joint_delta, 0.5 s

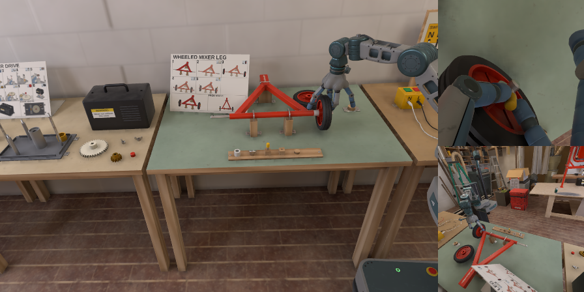R joints 85 -39 43 60 -1 77 -138, 421 -514 135, 0 0 -100, -7 100 0, 8, tips 0 -13 156, 95 0 157, 0 14 157, -95 0 157. Torso joints 565. Base. Camera 756 777 875, 11 -79 -60, -99 -9 -6

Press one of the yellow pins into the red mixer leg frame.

R500500499500500500499645t500423503i499500500m500570505r501500500 B500500500
